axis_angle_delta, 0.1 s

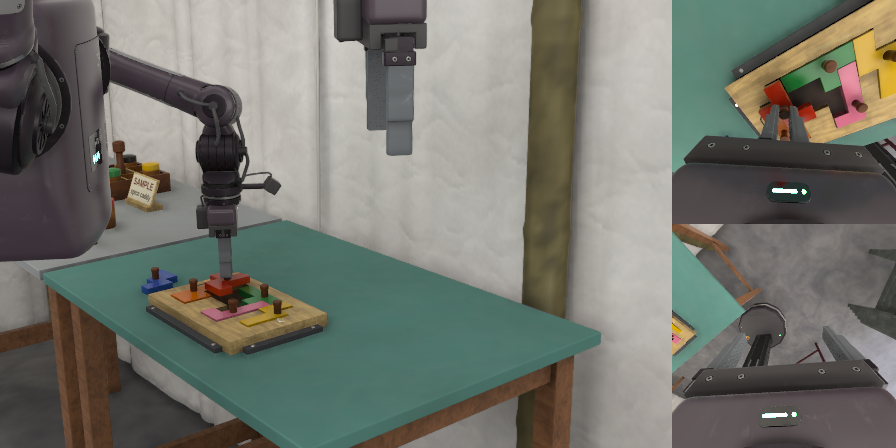R 431 -274 431, 0 0 -100, 0 -100 0, 110. L 259 468 62, 0 -1 -100, -1 -100 1, 13. Base. Camera 309 -1069 573, 9 96 -27, 99 -10 -2

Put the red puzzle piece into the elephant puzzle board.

right position: 0.0 0.0 0.0
left position: 0.0 0.0 -0.5; gripper: 0.0
base: 0.0 0.0 0.0
